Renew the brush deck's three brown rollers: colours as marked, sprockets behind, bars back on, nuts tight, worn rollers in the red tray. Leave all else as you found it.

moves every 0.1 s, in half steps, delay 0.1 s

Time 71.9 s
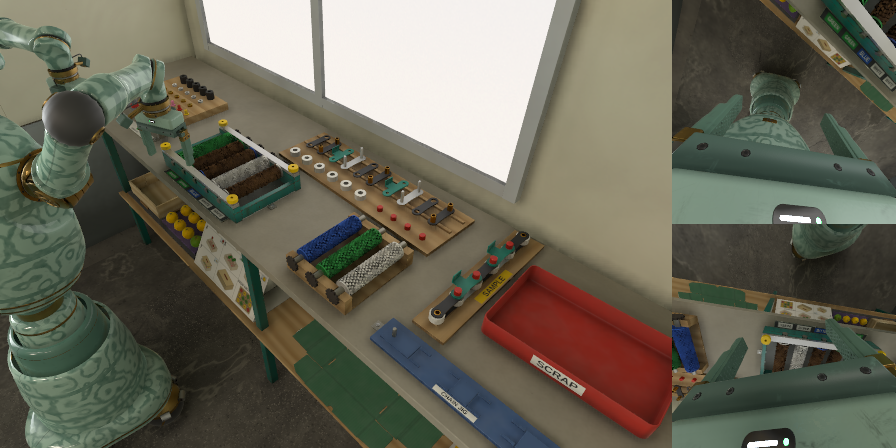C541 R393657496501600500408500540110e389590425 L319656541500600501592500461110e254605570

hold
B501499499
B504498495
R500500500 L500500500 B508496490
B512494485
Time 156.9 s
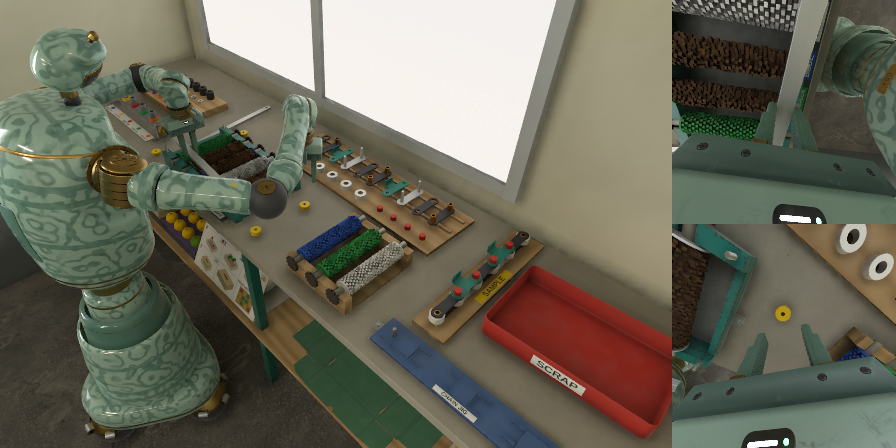C541 R473693523500600500600500498048e460656454 L382692564500600500419500442022e333652614

L498498602500536498500
L499496604500538500500
L501496603502538500500
L501498603502538498500
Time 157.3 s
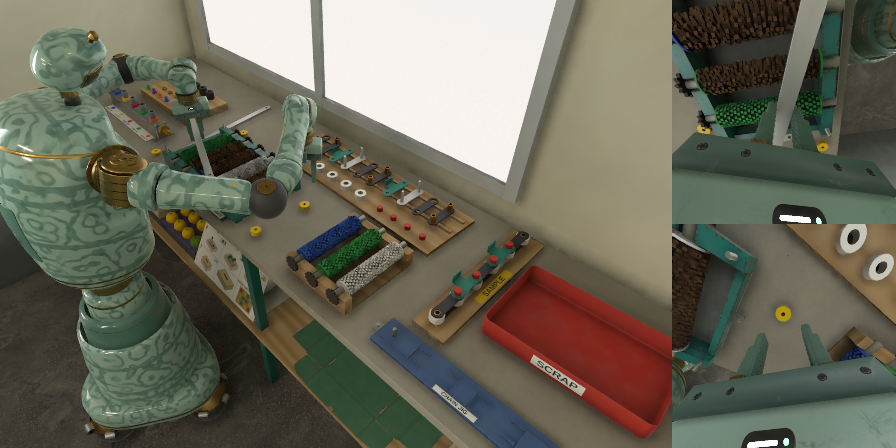C541 R473693523500600500600500498048e460656454 L382692587500600500405500469022e319647619

L498498602500538498500
L499498604502538498500
L500498601502536500500
L501498603502538500500
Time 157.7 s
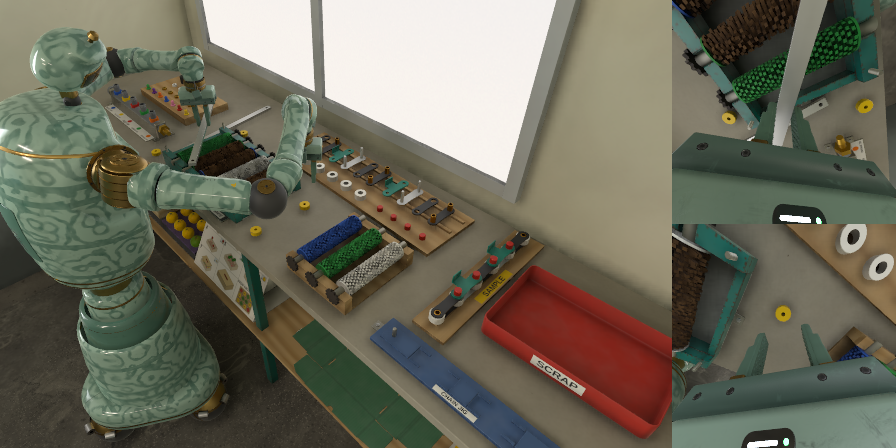C541 R473693523500600500600500498048e460656454 L382692610500600499400500498022e311643621

L501496603502538498500
L499496604502538498500
L501496603502538500500
L501498603502538500500
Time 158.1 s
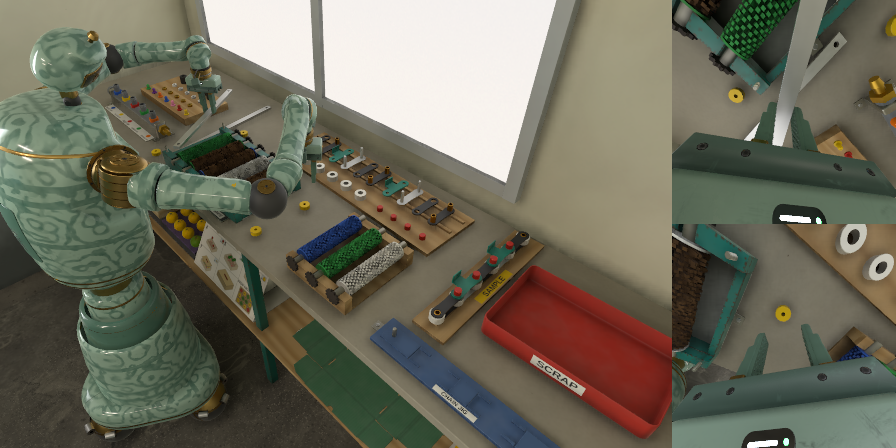C541 R473693523500600500600500498048e460656454 L382692633500600499404501528022e310640621

L501498603502538500500
L500500601502538500500
L502516587502532500500
L503538570502526500500
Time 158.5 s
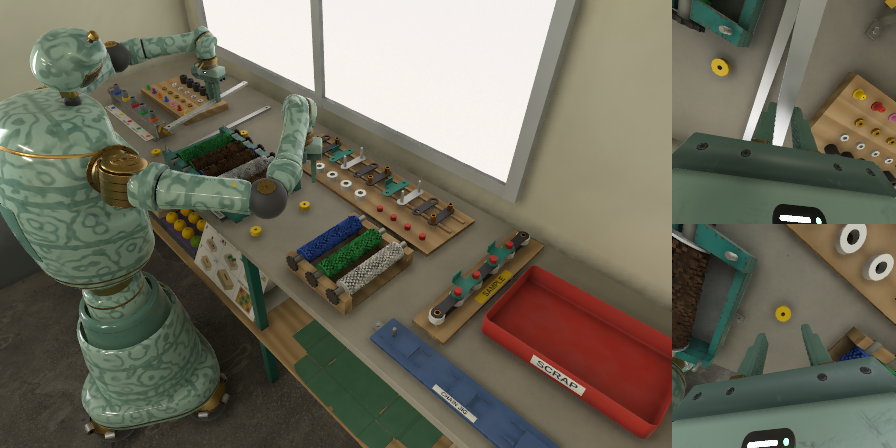C541 R473693523500600500600500498048e460656454 L381694655500600499416501554022e319640619

L502562538502514500500
L502576510502504500500
L502578498
L501574496
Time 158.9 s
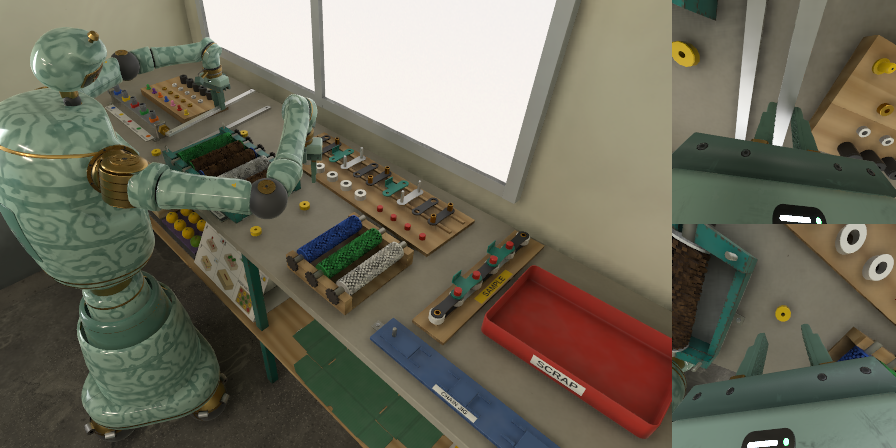C541 R473693523500600500600500498048e460656454 L381710660501600500419500559022e323648618

L501554496
L499534496
L500514498
L500504498500500500516
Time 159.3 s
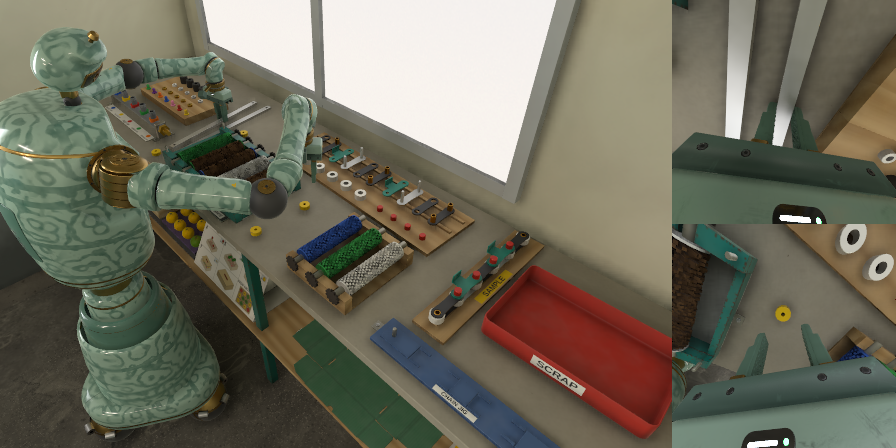C541 R473693523500600500600500498048e460656454 L382718660500600500419500559022e324653617

hold
hold
hold
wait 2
L500470498
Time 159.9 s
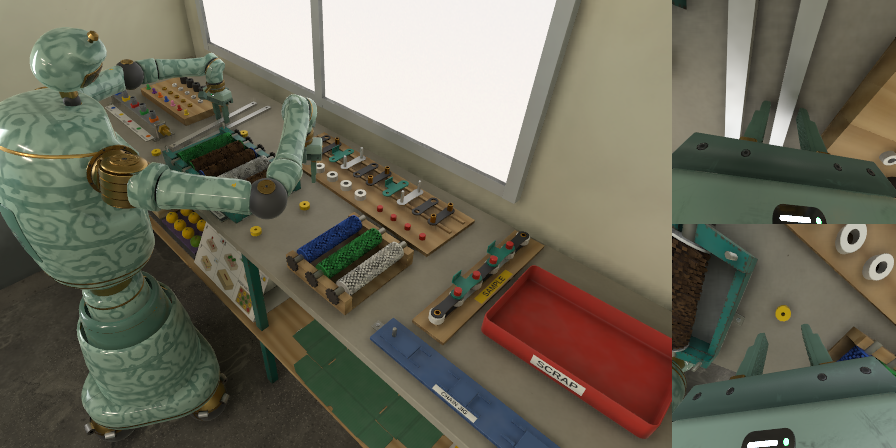C541 R473693523500600500600500498048e460656454 L382719660500600500419500559038e324653617

L500440498
L498418500
L500406498
L502402486500502502500
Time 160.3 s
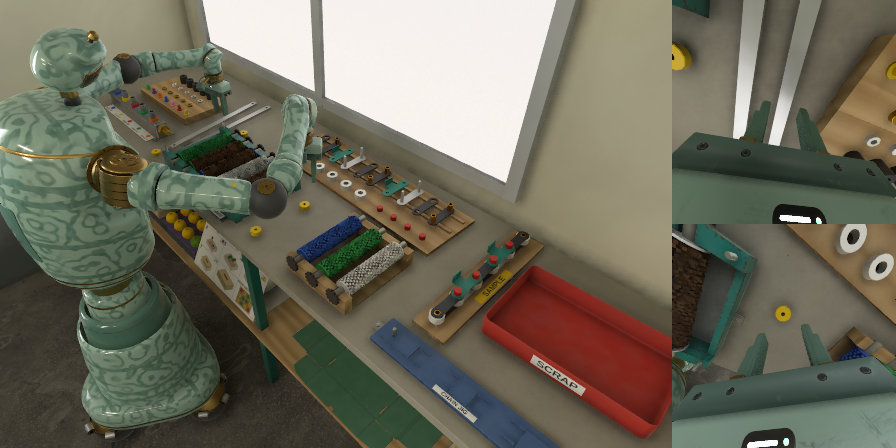C541 R473693523500600500600500498048e460656454 L382705660501600500419500559038e322644618

L503410469
L508440440498504500500
L513470415498506500519
L515490402498506500500
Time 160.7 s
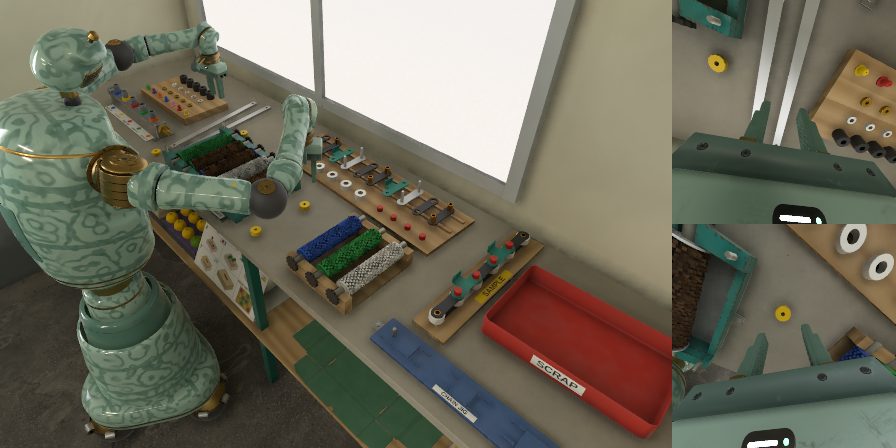C541 R473693523500600500600500498048e460656454 L384689650500600500421500561042e318636619

L516498398498506500500e487508504
L516500396498506500500
L516500396500506500500
L516502396498506500500
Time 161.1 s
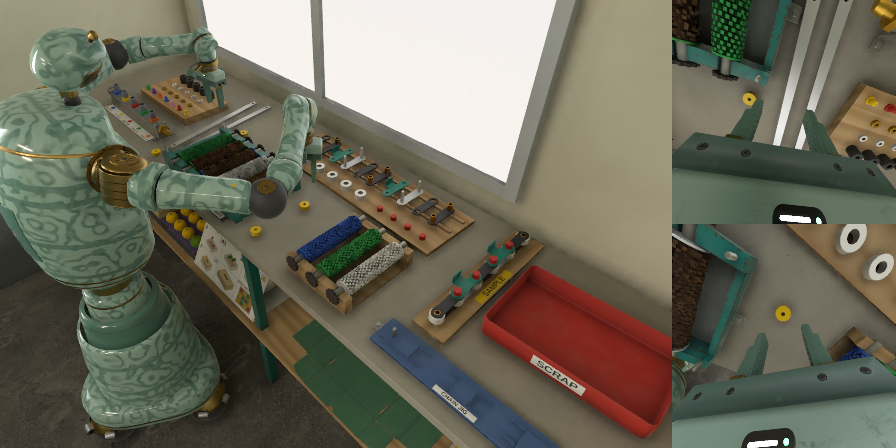C541 R473693523500600500600500498048e460656454 L387688628500600501423500564057e316637620

L518502396498506500500
L516500398498506500500
L516500396498506500500
L516498396498506500500
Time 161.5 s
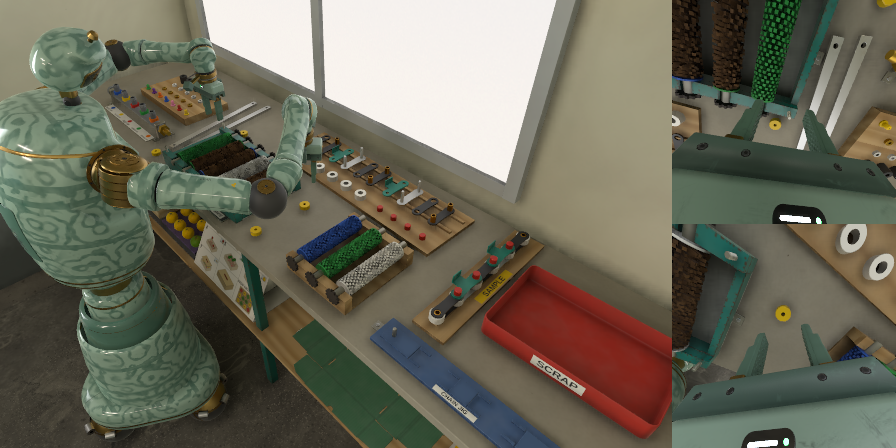C541 R473693523500600500600500498048e460656454 L391688606500600500426500568057e321638618

L516502398500506500500
L517512402500504500500
L513524415498504500500
L507538444498504500500
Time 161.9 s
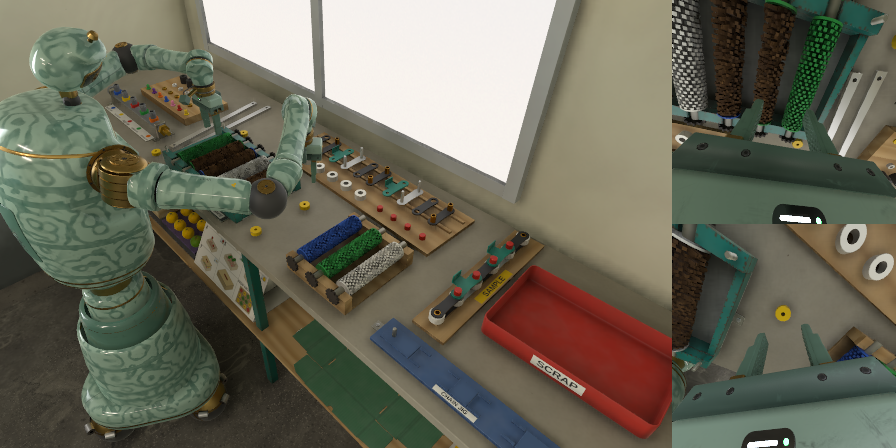C541 R473693523500600500600500498048e460656454 L395690584500600501429499570057e331640615

L502542475
L499528494
hold
hold
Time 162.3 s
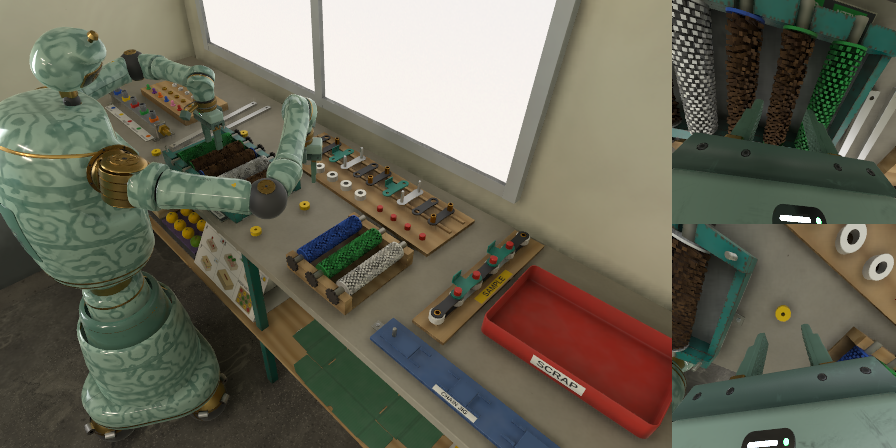C541 R473693523500600500600500498048e460656454 L395697579500600500430500571057e333644614

L500498500
hold
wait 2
L500518498
L502538498
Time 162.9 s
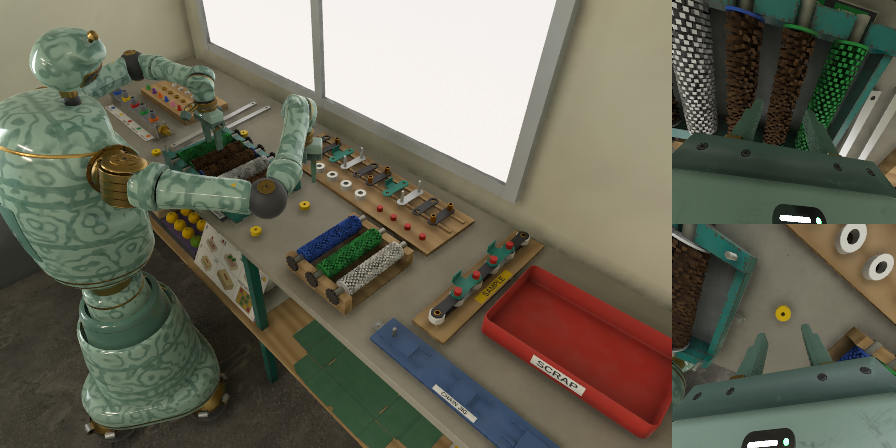C541 R473693523500600500600500498048e460656454 L396697579500600500430500571057e333645614

L502546500
L500542500
L498540498
L498534498500500500474
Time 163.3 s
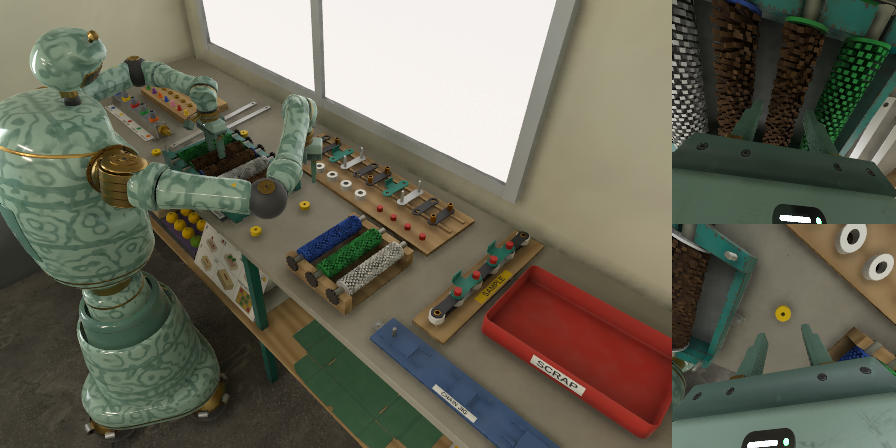C541 R473693523500600500600500498048e460656454 L396707579500600500430500571057e333651614

L500520500
hold
hold
R496500503500502500509 L500502500
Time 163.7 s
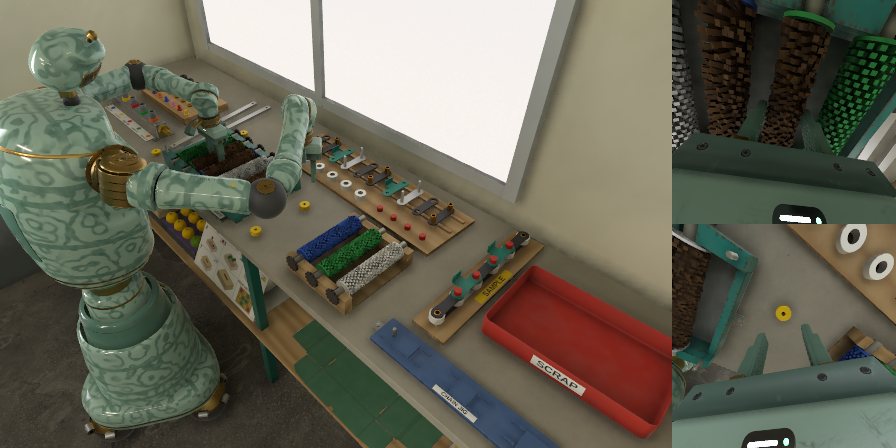C541 R473692523500600500600500498048e459656454 L396710579499600500430500571047e333652614

R476498516500508498500 L500484500
R453494532500516498500 L500460500
R428492546498524498500 L500436498
R415490552500528500500 L496424501500502498500
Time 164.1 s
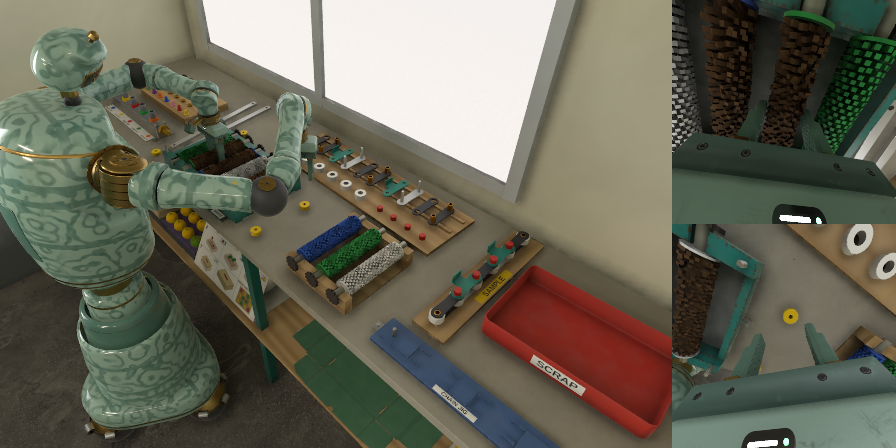C541 R466692528501600500599499489057e460654460 L396705579499600500430500571047e333648614

R410492557500530500500 L486418512500512498500
R410494557500532500500 L470420527500526500500
R408492557500532500500 L449448547500544500500
R410492557500530500500 L431480562500560500500
